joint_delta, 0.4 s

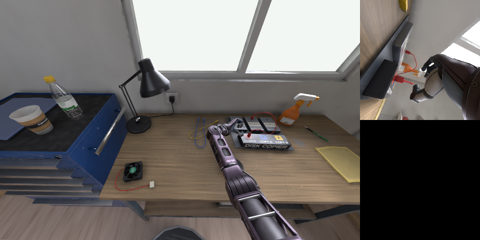R joints 42 1 -26 54 -67 -74 16, 646 -244 97, 1 -96 -27, 97 -5 23, 26, tips 13 13 90, 13 66 91, 5 36 62, -8 35 55, -18 33 50. Torso joints 653. Base. Head 11 42. Camera 133 15 580, 72 14 -67, 19 -98 0

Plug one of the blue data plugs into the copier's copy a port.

R503496503514502489481501t500499500i500500500m500500500r500499501l501500500 B500500500
